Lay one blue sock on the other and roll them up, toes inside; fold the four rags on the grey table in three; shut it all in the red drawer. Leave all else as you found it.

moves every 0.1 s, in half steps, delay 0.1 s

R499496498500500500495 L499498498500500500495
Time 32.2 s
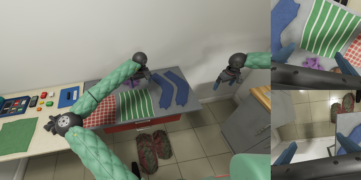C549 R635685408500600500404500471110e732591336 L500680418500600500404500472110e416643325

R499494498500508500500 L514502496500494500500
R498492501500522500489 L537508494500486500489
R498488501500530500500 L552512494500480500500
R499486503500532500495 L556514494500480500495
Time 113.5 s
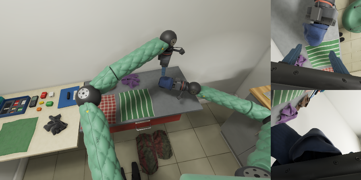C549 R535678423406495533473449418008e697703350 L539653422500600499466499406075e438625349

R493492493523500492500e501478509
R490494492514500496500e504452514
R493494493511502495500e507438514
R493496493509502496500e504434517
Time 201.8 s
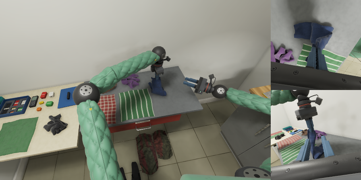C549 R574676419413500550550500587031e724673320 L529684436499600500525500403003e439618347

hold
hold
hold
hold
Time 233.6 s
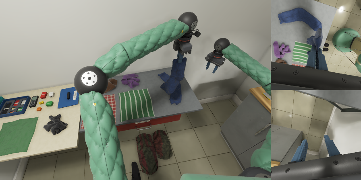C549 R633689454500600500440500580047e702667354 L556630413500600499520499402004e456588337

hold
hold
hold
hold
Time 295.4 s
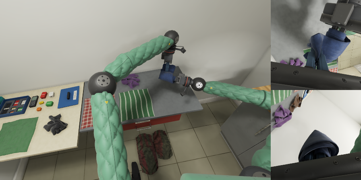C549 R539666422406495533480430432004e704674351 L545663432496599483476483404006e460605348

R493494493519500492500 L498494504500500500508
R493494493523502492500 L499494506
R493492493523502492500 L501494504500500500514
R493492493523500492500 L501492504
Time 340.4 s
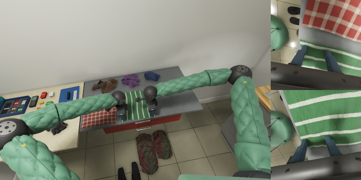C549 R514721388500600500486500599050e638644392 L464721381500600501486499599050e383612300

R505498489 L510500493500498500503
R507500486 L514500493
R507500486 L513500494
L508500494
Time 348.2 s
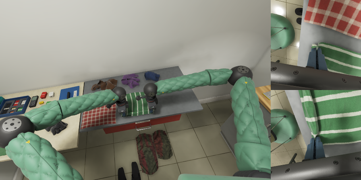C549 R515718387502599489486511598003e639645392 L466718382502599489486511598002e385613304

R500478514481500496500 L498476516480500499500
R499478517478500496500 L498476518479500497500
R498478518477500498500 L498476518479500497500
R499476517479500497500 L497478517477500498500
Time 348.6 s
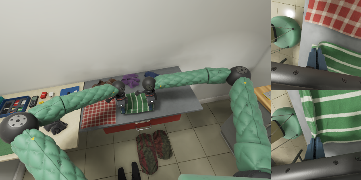C549 R514714390504597475486525596003e637646392 L466713385504597475486525596002e388613308

R499476517479500497500 L498478516477500498500
R499486517479500497500 L498486518479500497500
R499494517481500496500e474516508 L498494518482500498500
R498498518481500496500 L498498518480500499500
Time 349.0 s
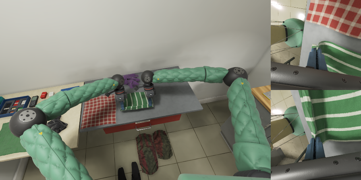C549 R514710395505591460487541590003e635649393 L465710389506591459487541590002e392616314

R498496518481500496500 L497498517479500497500
R498498518479500497500 L498498518479500497500
R498500518479500497500 L497500517480500499500
R499508513481500496500 L497506514482502498500
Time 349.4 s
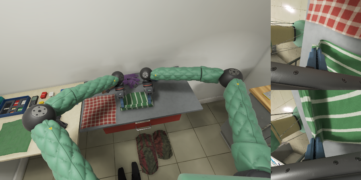C549 R513710399508584446488555583003e630652395 L465710394508584446488555583002e397620321

R499516510481500496500 L499516510481500496500e533540545
R499520510481500496500 L500522507479500497500e536542546
R500522507482500498500 L497520507480500499500
R500520500487500499500 L498522501
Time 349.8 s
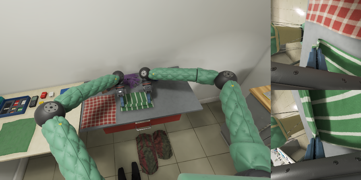C549 R513713402510574434490567574003e626658396 L464713397510574434489567573002e403625328

R501520494 L499520496497500499500
R502520492 L500520493
R501518494 L500518493
R501510497 L501510494
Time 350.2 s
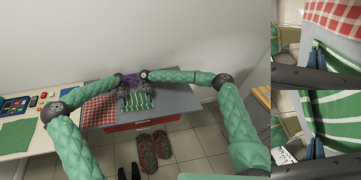C549 R513718402510570430490571570003e625662396 L464718397510571430490571570003e404630331

L501502497
hold
hold
hold
hold
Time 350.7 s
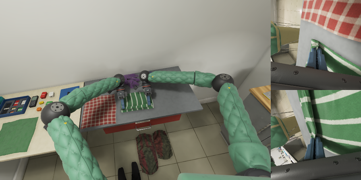C549 R513720402510571430490571570003e625663396 L464720397510571430490571570002e404630331

L499498498
hold
hold
L499496498
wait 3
R503496493 L500496493
R502496489 L501494487
R503494486 L500494486500502500500
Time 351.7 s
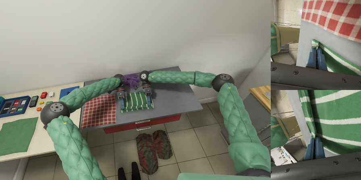C549 R513720401510571430490571570003e625663396 L464720396510571430490571570003e403630331

R501494487502500499510 L501494487500502500510
R500494493502500499506 L503492493498500501506
R501492497500500500511 L501492497498500501511
R502490499 L500492500
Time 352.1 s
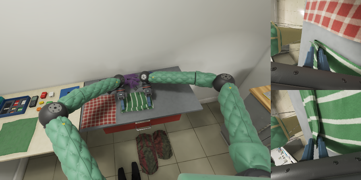C549 R513719400510571430491570570008e626662396 L464719394510571430490571570007e403629330

R500490500500500500513 L500490500500500500513
R500490500 L500490500
R500490500500498500507 L500490500500500500507
R499490503 L501490502
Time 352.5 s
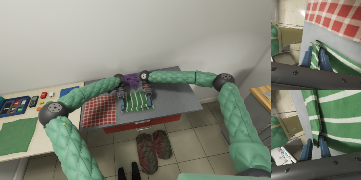C549 R513718400510571430490571570027e626662396 L464717395510570430490571570027e403629330

R499488506500500500507e482498502 L501488504500500500507
R500486507 L500486507
R498484508 L499484510
R497482514 L497482514
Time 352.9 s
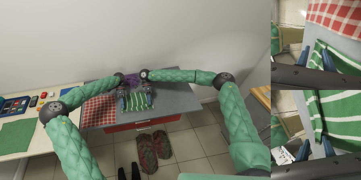C549 R513715402510571430490571570034e625660396 L464715396510570430490571570034e404628330

R497476521500500500505 L496478519502500499505
R497474524 L497474524
R497474524500500500503 L498474526500500500503
R497474524 L497474524
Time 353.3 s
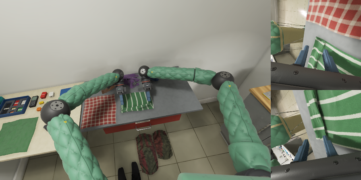C549 R512711406510571430490571570042e623658396 L463711401510571430490571570042e405627331

R498476523 L497476521
R498484511 L499484513
hold
hold
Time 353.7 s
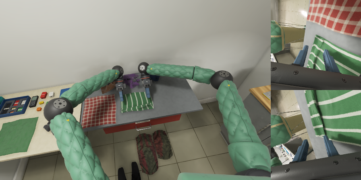C549 R512707411510571430490571570042e621657397 L463707405510570430490571570042e408627333

hold
R501504502516500502500 L498504501516502502500
R502510506529500504503 L499510503529502504503
R502508506535500506500e512482497 L501508502534500504500
R502508506534502504504e514482496 L501508504534500504504
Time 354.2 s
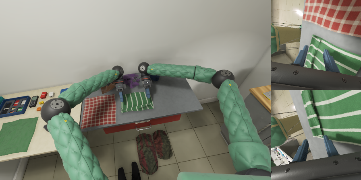C549 R512709411509578438489563577042e623655396 L463709406508578438490563577042e406624331

R503508508534502504500e514482496 L499510506534500504500
R503512508534500504500 L500508507534500504500
R501510509535500506500 L500508507535500506500e486486483
R501506509533500507503 L501508504535500506503e488486482
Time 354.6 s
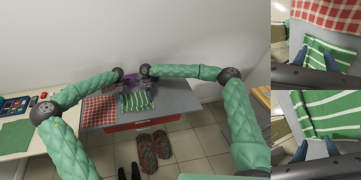C549 R512711413506592460488540591046e628649395 L463711407505591460488541591046e400620324

R503506508534500504500 L501506504534500504500
R502506506534500504500 L499506506534500504500
R501506509535500506500 L500506507534500504500
R501508509532500505500 L501508504532500505500
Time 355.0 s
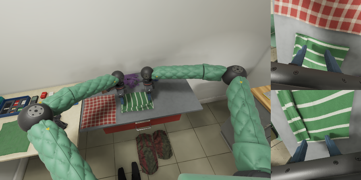C549 R512713415502599485487515598049e633645393 L463713409502599485487515598049e396615317

R501516504518500502500 L501514502521500503500
R502526499507500500503 L501524502
R502530499 L500532500
R500526500e489514505 L500528500
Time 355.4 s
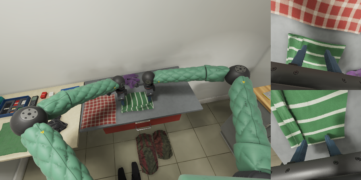C549 R513718417500600501487500599052e635645393 L463717410500600501487499599049e394614315

R501514497 L501514497
hold
hold
hold
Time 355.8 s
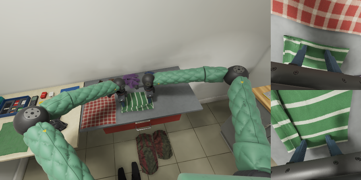C549 R513722417500600501487500599052e635645393 L463722410500600500487500599049e394616316

R500498500
hold
hold
hold
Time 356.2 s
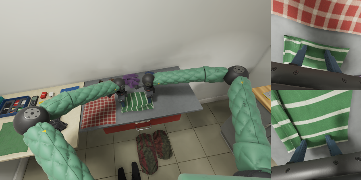C549 R513722417500600500487500599052e635646393 L463722410500600500487500599049e394616316

R501498497
R501502497 L502500499
R502504499 L500502500
R500504500 L499504498
R500502500 L501504497
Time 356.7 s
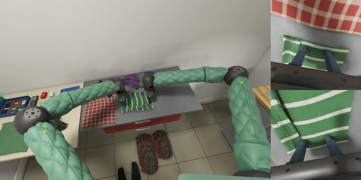C549 R513723417500600500487500599052e635646393 L463722410500600500487500599049e394616316

R501502497 L501502497
R501502497500500500492 L501502497500500500495
R501504497
L501504497
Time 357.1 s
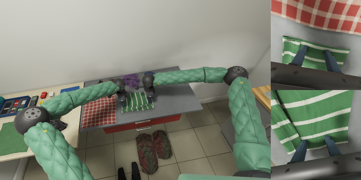C549 R512723417500600500487500599045e635646393 L463723410500600500487500599049e394617316

hold
hold
L502502499
R502504499500500500494 L502502499500500500494
hold
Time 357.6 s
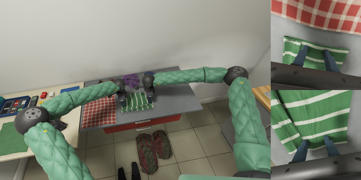C549 R512723417500600500487500599045e635647393 L463723410500600500487500599039e394617316

hold
R501502497
R501502497500502500494 L499502498500500500494
hold
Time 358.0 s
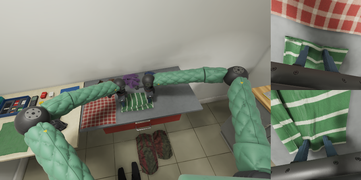C549 R512723417500600500487500599033e635647393 L463723410500600500487500599033e394617316

hold
hold
R502504499500500500494 L501502497500500500495
hold
hold
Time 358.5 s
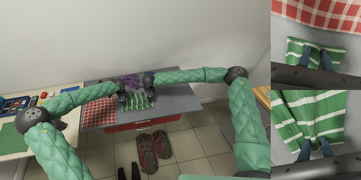C549 R512723417500600500487500599027e635647393 L463723410500600500487500599028e394617316

R502502499
R501502497500500500494 L501502497500500500493
hold
hold
hold
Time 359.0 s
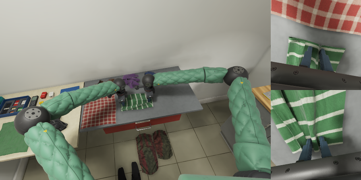C549 R512723417500600500488500599022e635647393 L463723410500600500487500599021e394617316

R502504499500500500495 L499502498500500500495
hold
R501502497
hold
R502504499500498500494 L501504497500500500493
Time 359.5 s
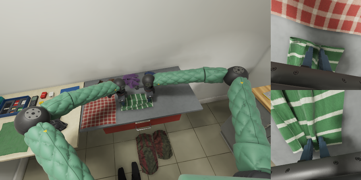C549 R512723417500600501488500599017e635647393 L463723410500600500487500599017e394617316

hold
L501502497
R501502497
R501502497500500500495 L501502497500500500496
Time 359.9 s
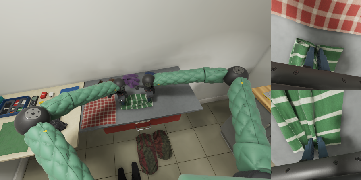C549 R513723417500600501487500599012e635647393 L463723410500600500487500599011e394617316

L501502497500500500504
R502504499
hold
R502504499500500500495 L499502498500500500495
